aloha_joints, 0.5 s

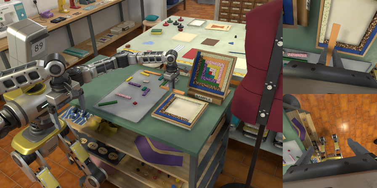R joints 150 17 -119 79 -35 98 -130, 392 -86 370, 0 0 -100, 0 -100 0, 110. L joints 90 73 -82 56 85 -96 -18, 423 605 99, 0 0 -100, 0 -100 0, 18. Torso joints 321. Base. Camera 1040 -502 927, -50 66 -56, 82 56 -8
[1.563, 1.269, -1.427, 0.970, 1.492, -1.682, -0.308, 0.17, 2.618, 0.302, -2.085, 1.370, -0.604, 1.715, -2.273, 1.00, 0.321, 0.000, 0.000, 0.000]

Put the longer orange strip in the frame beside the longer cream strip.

[1.565, 1.278, -1.425, 0.982, 1.493, -1.683, -0.305, 0.00, 2.625, 0.305, -2.083, 1.379, -0.602, 1.714, -2.268, 1.00, 0.321, 0.090, 0.000, 0.002]
